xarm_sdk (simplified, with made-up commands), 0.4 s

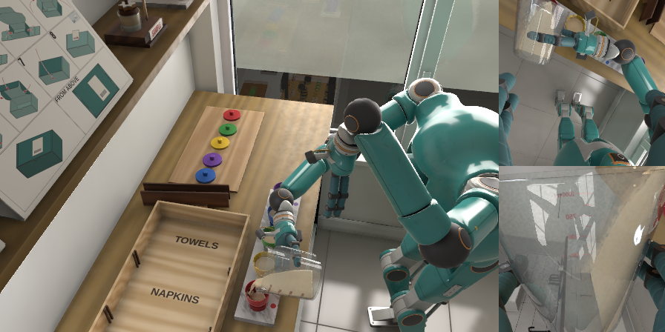R 548 312 156, -1 99 -12, 24 -11 -96, 109, tips 0 -64 146, 12 64 147, -12 60 147. L 471 247 411, 21 -20 -96, 16 -96 23, 126, tips 0 75 145, 12 -74 147, -12 -74 147. Base. Camera 646 1005 1170, 0 -74 -67, -100 3 -3
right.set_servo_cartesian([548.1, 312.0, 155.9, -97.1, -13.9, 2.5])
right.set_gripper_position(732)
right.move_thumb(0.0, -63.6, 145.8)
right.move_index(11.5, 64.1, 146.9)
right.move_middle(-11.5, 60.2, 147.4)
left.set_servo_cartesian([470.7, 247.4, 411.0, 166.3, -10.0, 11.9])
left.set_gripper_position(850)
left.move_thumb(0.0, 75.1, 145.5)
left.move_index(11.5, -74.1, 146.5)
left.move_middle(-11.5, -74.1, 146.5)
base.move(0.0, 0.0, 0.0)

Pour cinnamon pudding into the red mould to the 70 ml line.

right.set_servo_cartesian([548.9, 311.7, 158.2, -97.2, -13.2, 2.5])
right.set_gripper_position(631)
right.move_thumb(0.0, -37.6, 147.8)
right.move_index(11.5, 41.2, 149.0)
right.move_middle(-11.5, 37.2, 148.4)
left.set_servo_cartesian([470.5, 247.4, 411.3, 166.3, -10.0, 11.9])
